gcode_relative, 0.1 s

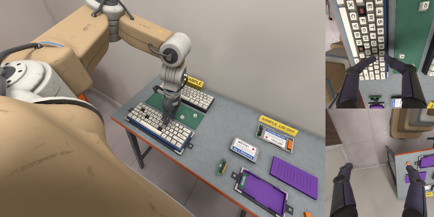R 326 -426 220, 0 0 -100, 0 100 0, 126, tips 0 -74 146, 0 74 147. L 339 309 65, -1 0 -100, 98 20 -1, 18, tips 0 18 146, 0 -16 146. Base. Head 48 50. Camera 69 57 571, 43 48 -77, 74 -67 0

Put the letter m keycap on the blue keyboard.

T1 G91 G1 X0.5 Y-0.2 Z-0.2
T2 G91 G1 X20.6 Y-1.0 Z-7.7 A0.0 B-0.2 C-1.1 S23.8
